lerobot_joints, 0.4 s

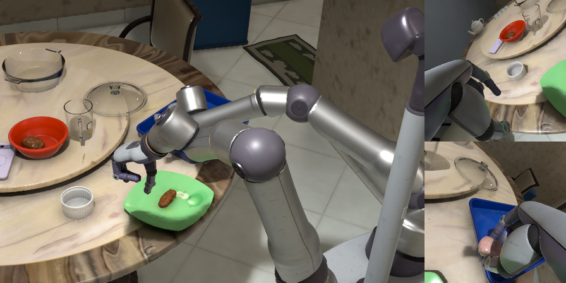R joints -32 70 62 -68 55 96, 698 50 97, 6 -3 -100, 90 -43 7, 8, tips 17 29 137, 24 72 138, 6 36 96, -11 30 86. L joints 0 -1 131 -74 31 77, 443 354 243, 0 1 -100, -92 -40 -1, 25, tips 17 -18 137, 25 -83 138, 5 -36 99, -11 -30 88. Camera -656 1031 1331, 62 -51 -60, -62 -79 4
{"right_j1.pos": -32.0, "right_j2.pos": 70.0, "right_j3.pos": 61.6, "right_j4.pos": -67.6, "right_j5.pos": 55.1, "right_j6.pos": 95.8, "right_grip.pos": 8, "right_thumb_x.pos": 16.6, "right_thumb_y.pos": 29.4, "right_thumb_z.pos": 136.7, "right_index_x.pos": 24.3, "right_index_y.pos": 72.3, "right_index_z.pos": 138.2, "right_middle_x.pos": 5.5, "right_middle_y.pos": 35.9, "right_middle_z.pos": 96.5, "right_ring_x.pos": -10.9, "right_ring_y.pos": 29.9, "right_ring_z.pos": 86.2, "left_j1.pos": 0.4, "left_j2.pos": -0.7, "left_j3.pos": 131.4, "left_j4.pos": -74.5, "left_j5.pos": 31.3, "left_j6.pos": 77.4, "left_grip.pos": 24, "left_thumb_x.pos": 16.6, "left_thumb_y.pos": -18.2, "left_thumb_z.pos": 136.9, "left_index_x.pos": 25.3, "left_index_y.pos": -82.8, "left_index_z.pos": 138.4, "left_middle_x.pos": 5.5, "left_middle_y.pos": -36.4, "left_middle_z.pos": 98.6, "left_ring_x.pos": -10.9, "left_ring_y.pos": -30.5, "left_ring_z.pos": 88.3}

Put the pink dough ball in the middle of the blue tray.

{"right_j1.pos": -23.6, "right_j2.pos": 69.5, "right_j3.pos": 57.7, "right_j4.pos": -69.6, "right_j5.pos": 49.0, "right_j6.pos": 87.1, "right_grip.pos": 7, "right_thumb_x.pos": 16.6, "right_thumb_y.pos": 30.2, "right_thumb_z.pos": 136.6, "right_index_x.pos": 24.4, "right_index_y.pos": 72.1, "right_index_z.pos": 138.2, "right_middle_x.pos": 5.5, "right_middle_y.pos": 35.5, "right_middle_z.pos": 96.1, "right_ring_x.pos": -10.9, "right_ring_y.pos": 30.0, "right_ring_z.pos": 85.6, "left_j1.pos": -5.1, "left_j2.pos": 11.9, "left_j3.pos": 132.4, "left_j4.pos": -92.3, "left_j5.pos": 35.6, "left_j6.pos": 106.8, "left_grip.pos": 21, "left_thumb_x.pos": 16.7, "left_thumb_y.pos": -19.4, "left_thumb_z.pos": 136.9, "left_index_x.pos": 25.4, "left_index_y.pos": -82.0, "left_index_z.pos": 138.5, "left_middle_x.pos": 5.5, "left_middle_y.pos": -36.8, "left_middle_z.pos": 98.6, "left_ring_x.pos": -11.0, "left_ring_y.pos": -30.2, "left_ring_z.pos": 87.8}
